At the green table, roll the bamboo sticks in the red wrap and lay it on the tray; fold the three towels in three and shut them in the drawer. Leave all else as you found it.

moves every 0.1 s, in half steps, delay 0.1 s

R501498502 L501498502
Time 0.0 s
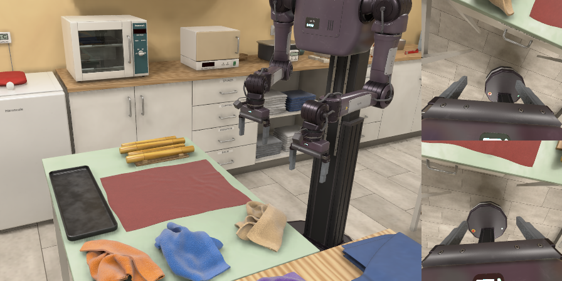C522 R545645611500600500433500574110e582594694 L584650546500600500433500574110e654594602

hold
hold
R501500502 Le490500503
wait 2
Le486500499
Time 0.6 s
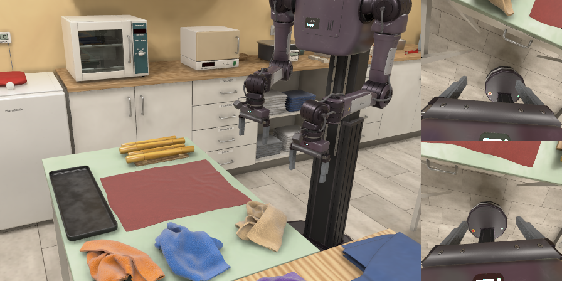C522 R545645611500600500433500574110e582594694 L584650546500600500433500574110e653594603

hold
Le481500495
hold
Le481500493
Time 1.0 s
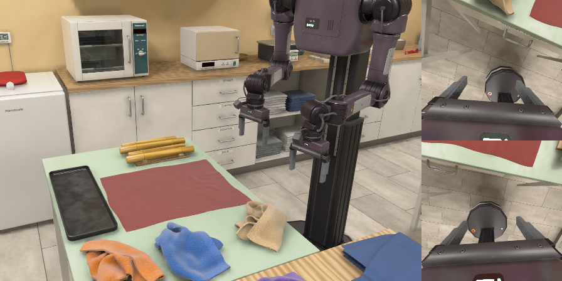C522 R545645611500600500433500574110e582594694 L584650546500600500433500574110e651594603

hold
Re508500493
hold
Re512500488
